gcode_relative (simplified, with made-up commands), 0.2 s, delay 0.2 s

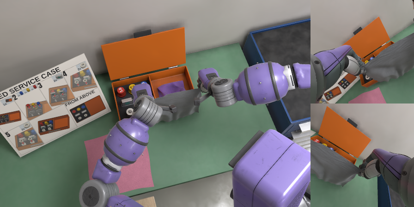R 512 -85 243, 6 -1 -100, 98 -19 6, 0, tips 16 42 124, 24 50 126, 7 47 125, -10 43 56. L 542 127 242, 7 -1 -100, -99 14 -7, 0, tips 15 -40 125, 23 -49 125, 3 -47 126, -13 -47 122. Base. Camera 69 255 1300, 39 -13 -91, -38 -93 -3

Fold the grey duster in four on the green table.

T1 G91 G1 X-11.4 Y1.9 Z-7.7 A0.1 B0.3 C0.0 S0.0
T2 G91 G1 X-11.4 Y1.3 Z-7.3 A0.1 B0.5 C0.0 S0.0
